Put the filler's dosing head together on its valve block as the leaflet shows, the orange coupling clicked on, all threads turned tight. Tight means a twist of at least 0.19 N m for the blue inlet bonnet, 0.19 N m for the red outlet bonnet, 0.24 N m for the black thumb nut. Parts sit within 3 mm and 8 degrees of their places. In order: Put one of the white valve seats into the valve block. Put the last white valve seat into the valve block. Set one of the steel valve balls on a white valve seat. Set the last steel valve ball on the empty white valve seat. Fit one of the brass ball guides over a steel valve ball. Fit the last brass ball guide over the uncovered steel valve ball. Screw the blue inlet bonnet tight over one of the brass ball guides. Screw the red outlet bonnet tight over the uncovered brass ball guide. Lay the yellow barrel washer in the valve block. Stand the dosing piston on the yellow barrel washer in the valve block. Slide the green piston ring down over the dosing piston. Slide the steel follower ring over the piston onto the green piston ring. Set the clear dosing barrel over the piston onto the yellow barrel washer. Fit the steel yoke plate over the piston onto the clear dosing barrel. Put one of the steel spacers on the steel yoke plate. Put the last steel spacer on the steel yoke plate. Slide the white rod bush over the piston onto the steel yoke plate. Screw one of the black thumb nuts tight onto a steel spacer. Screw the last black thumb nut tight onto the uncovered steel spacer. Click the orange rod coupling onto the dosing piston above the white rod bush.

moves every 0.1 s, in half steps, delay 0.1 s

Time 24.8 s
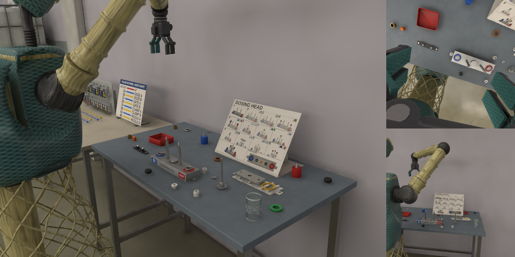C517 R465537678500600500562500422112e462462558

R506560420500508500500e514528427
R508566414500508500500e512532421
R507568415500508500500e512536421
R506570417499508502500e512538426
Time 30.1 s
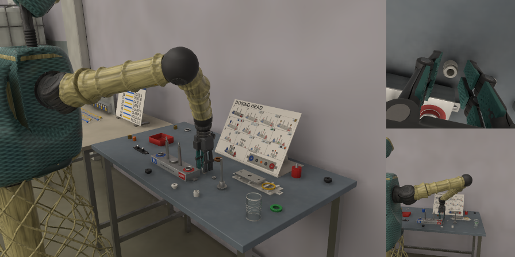C517 R509657610500600500557500418037e489530513

hold
R498498499500500500481
hold
R499500502
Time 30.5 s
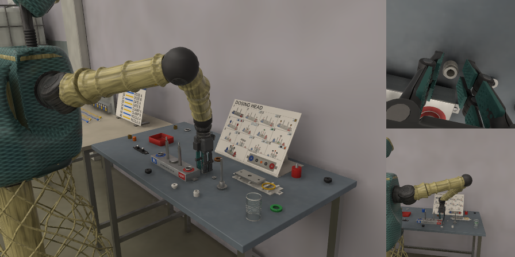C517 R508658610500600500557500418024e489531513

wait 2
R500500500500500500497
R500500500500500500497
R500500500500500500497
hold
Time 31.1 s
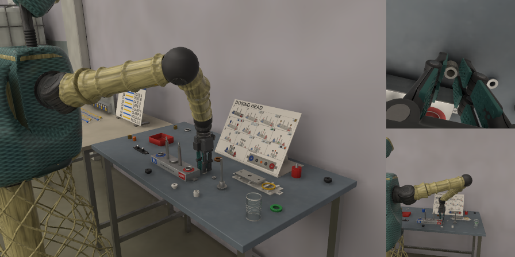C517 R509658610500600500557500418021e489531513

R497498501e499506495
R497488501
R499472502
R498448503
R491432507e482488475
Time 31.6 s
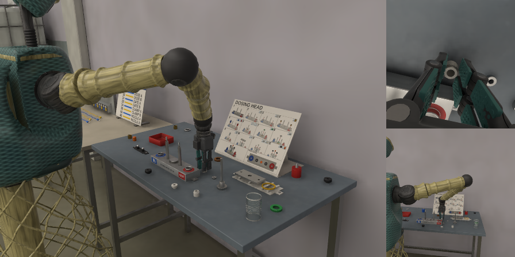C517 R508654610500600500557500418021e487530510

R476428516e485484482
R461430530e493474500
R449430542e498464515
R438432549e502462524
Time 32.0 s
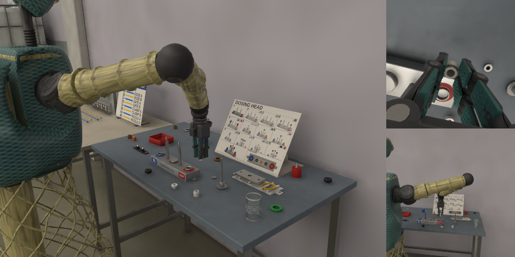C517 R503638614500600500557500418021e485524509

R434432551e503458530
R433434553e503452537
R430440554e505450545
R425448558499498502500e507450554
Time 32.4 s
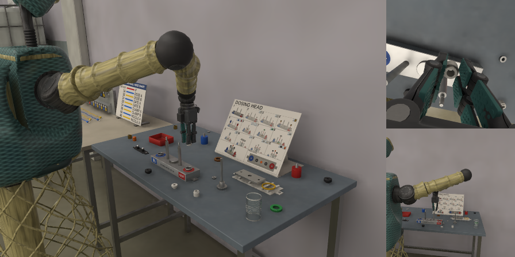C517 R488624625501600500557500418021e485514517

R423460561e511452567
R420474564e512452577
R421490562502500501500e513456583
R425508558e515466591
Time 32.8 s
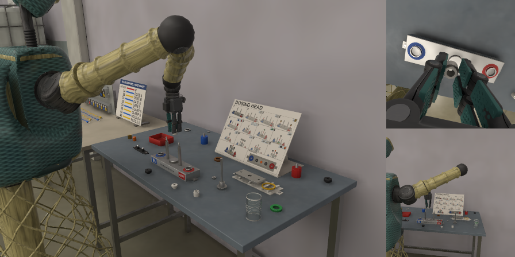C517 R473617635500600499558499418021e487506529

R439532547e520486587
R456556534e522506579
R471578525e527524572
R481588516e528536566
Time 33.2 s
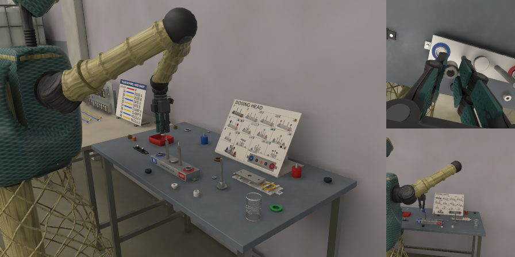C517 R459625646500600500558499418021e492503552

R487582511500500500500e526538558
R491566507e521532543
R495544504e513524524
R497526501
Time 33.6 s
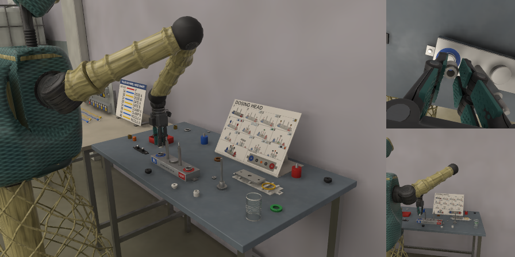C517 R456640648500600499558499419021e495509561

R498512499
R500504500
hold
hold
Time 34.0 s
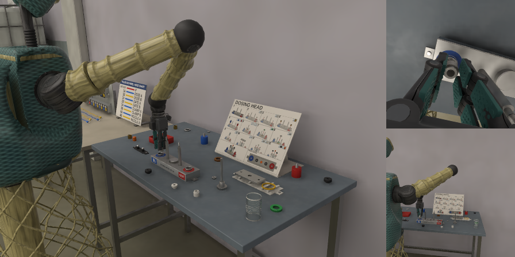C517 R456643648500600500558500418021e496511563

R496502500
R491508499
R493518500
R497524501
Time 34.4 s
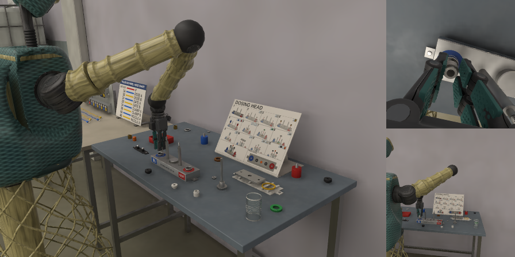C517 R455645648500600500558500419021e497512564

R500522500
R500516500
hold
hold
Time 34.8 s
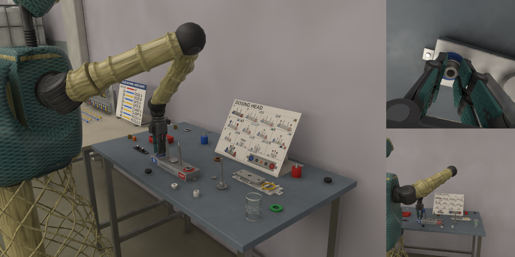C517 R455649648500600500558500419021e498513566

hold
R500500500500500500509
hold
hold
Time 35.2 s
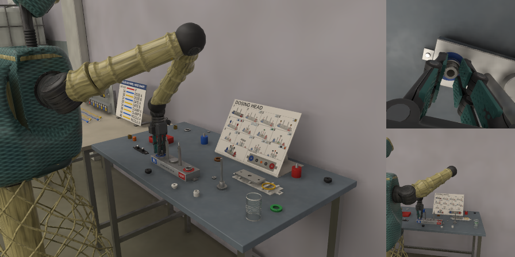C517 R455649648500600500558500418031e498513566

R497500501
hold
hold
R500500500
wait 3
R499486502
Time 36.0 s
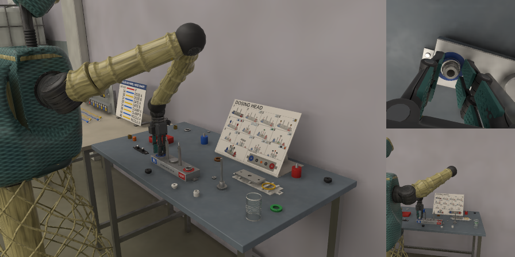C517 R455649648500600500558500418030e498513566

R499470502e494486482
R498442499e487472467
R499418497500500500508e478458454
R503404495e472452446
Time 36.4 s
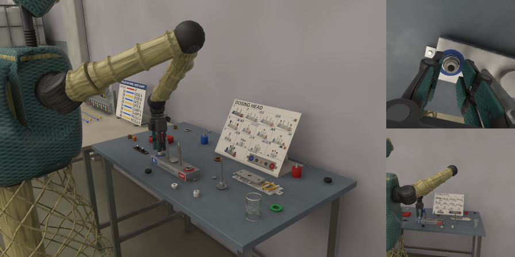C517 R455640648500600500558500419030e495507560

R504406489e471456436
R510424476e473472428
R518446459e478490417
R528472435e479514396
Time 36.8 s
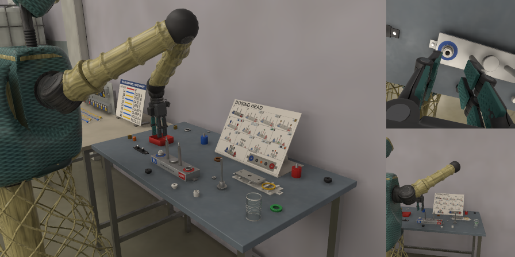C517 R457622644500600500558500419038e489502544

R537490415e476532373
R543500402e469552362
R544502400e463564356
R539502404e457576362
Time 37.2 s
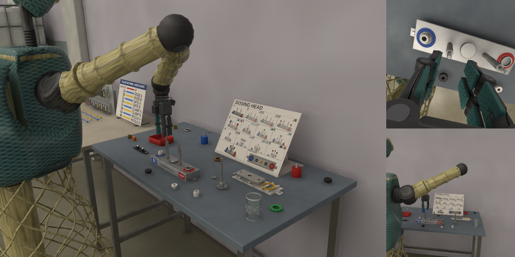C517 R465619628500600500558500418038e485508522

R537502412
R532504424498500499500
R528506435
R525506443
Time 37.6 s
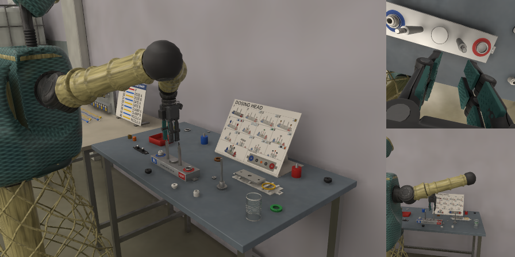C517 R473620609500600501558501418038e476527494

R523506446497500501500e460620431
R521508450e460642439
R519512453
R521512454498500499500e454624463
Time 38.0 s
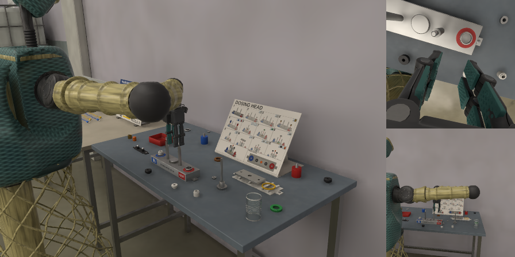C517 R479621596499600501558501418038e464562476

R520512456e455600473
R524516444e445584467
R531522430e433580464
R535526418e424588468
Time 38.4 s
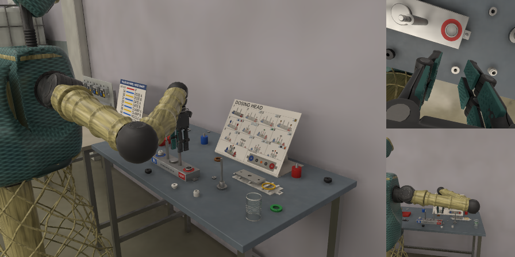C517 R484624585500600501558501418038e452583468

R540530410
R541534408
R538536411e425562478
R533540422e439540482
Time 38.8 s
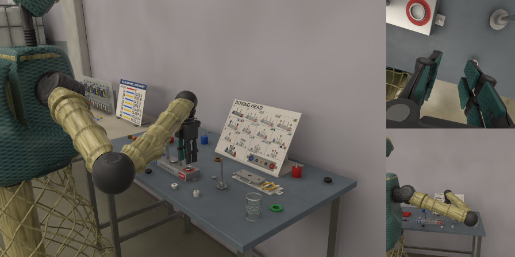C517 R493631566500600501558501418038e434600463

R524550444e460496478
R515560467e475480480
R506564487e485494491
R502558497
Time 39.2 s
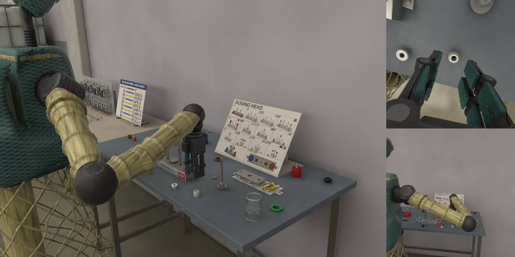C517 R498640556500600500558501418038e428600460

R500542500
R500524500
R499510502
hold
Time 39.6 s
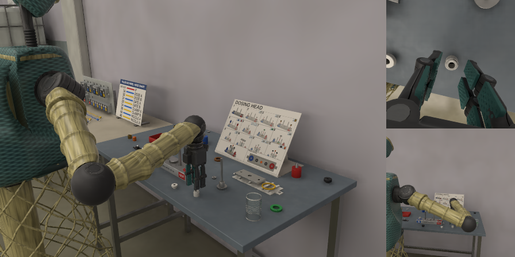C517 R498650556500600500558500418038e427600459

hold
R500504500
R501512498
R501524498
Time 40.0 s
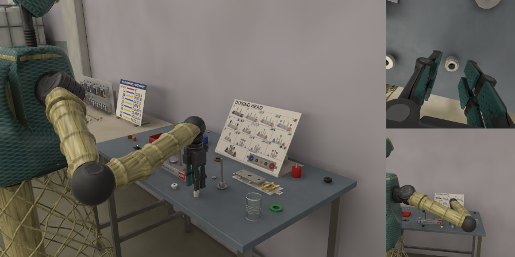C517 R498651556500600500557500418038e427600459

R499530497e495508501
R500526500
R499516502
hold
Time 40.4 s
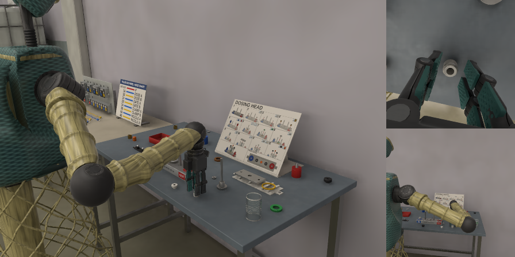C517 R498656555500600500558500418038e427601459

hold
R500500500500500500480
hold
hold
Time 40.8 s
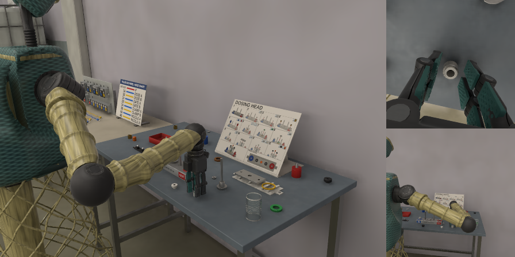C517 R498657555500600500558500418026e427601459

hold
hold
hold
R499486502
R499474502
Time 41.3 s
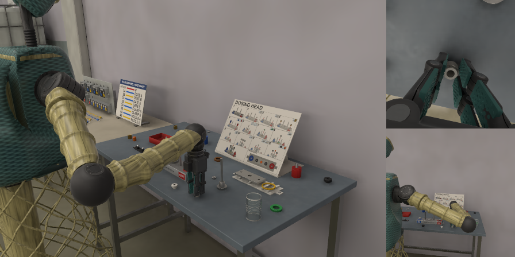C517 R498657555500600500558500418020e427601459

R498470508
R495470520e516496505
R492470544e538484511
R488472567e560466517
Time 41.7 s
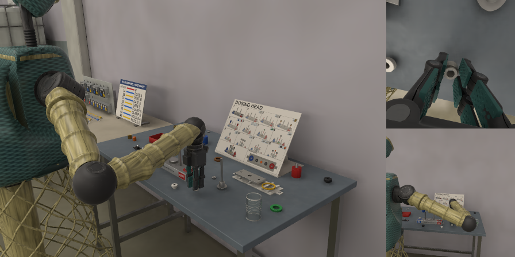C517 R497650560500600500558500418020e431598460

R485470587e580446522
R484470596e595424532
R483474590e595412536
R485480582
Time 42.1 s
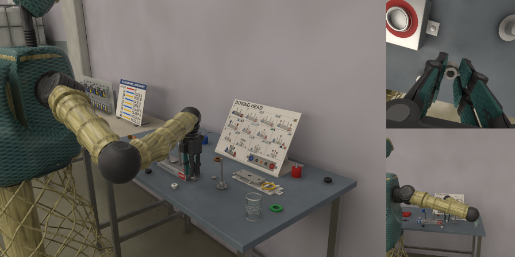C517 R494645579500600499558499418020e450583467

R486484573
R489486565
R490486559
R491490553e557400560
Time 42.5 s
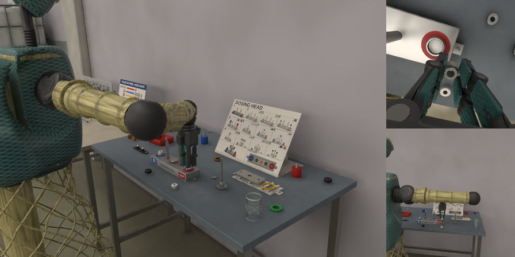C517 R491642593500600499558499418020e468555479

R492498544
R494506529
R499512513501500498500
R501512503
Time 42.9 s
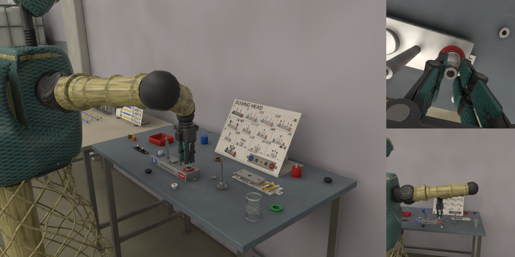C517 R489642600500600500558500418020e474544487

hold
hold
R499498502
R502502504
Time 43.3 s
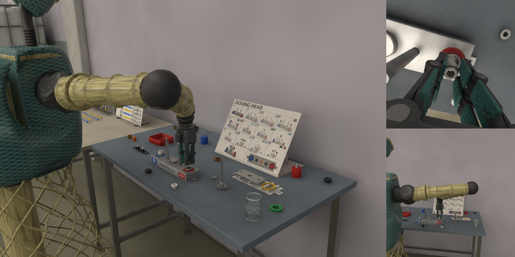C517 R490644600500600500558500419020e475543488

R506506506
R505514503
R502520501
R497520501
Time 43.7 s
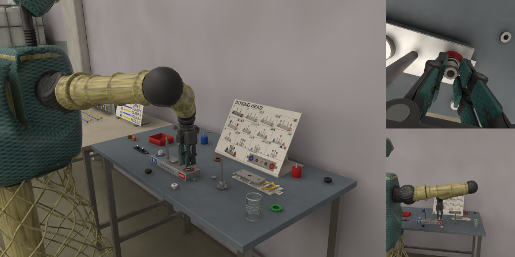C517 R491647601500600500558500419020e477542491

R497514501
R502510501
hold
hold
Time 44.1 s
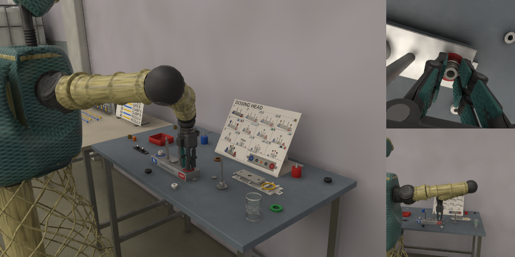C517 R491649600500600500558500419020e477541492

R499500502500500500509
hold
hold
hold
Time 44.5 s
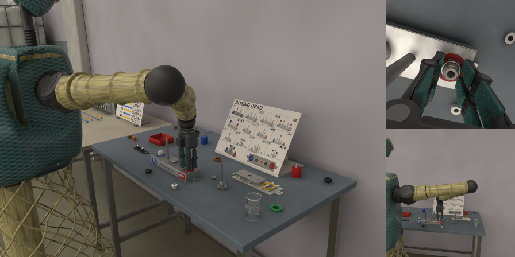C517 R491649601500600500558500419029e478541492

hold
hold
R500486500
R499470502
R495444504
